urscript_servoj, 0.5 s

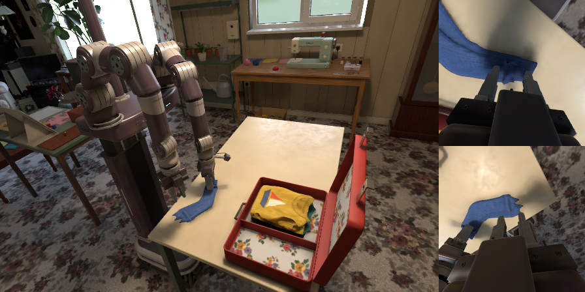R joints 8 37 40 102 -3 2 23, 360 -231 142, 0 0 -100, -47 -88 0, 26. L joints -34 66 32 73 -1 10 -125, 371 -20 31, -1 1 -100, -34 94 1, 48. Torso joints 843. Base. Camera 854 -727 770, -42 73 -54, 89 44 -11
servoj([0.1354, 0.6489, 0.6900, 1.7722, -0.0525, 0.0297, 0.4084]) # right
rq_move(184) # right
servoj([-0.5925, 1.1468, 0.5564, 1.2777, -0.0166, 0.1703, -2.1845]) # left
rq_move(124) # left
set_torso([0.843])
set_base([0.000, 0.000, 0.0000])

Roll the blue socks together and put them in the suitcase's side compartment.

servoj([0.1356, 0.6495, 0.6895, 1.7722, -0.0517, 0.0298, 0.4074]) # right
servoj([-0.5824, 1.1666, 0.5859, 1.2484, 0.1366, 0.1208, -2.3522]) # left
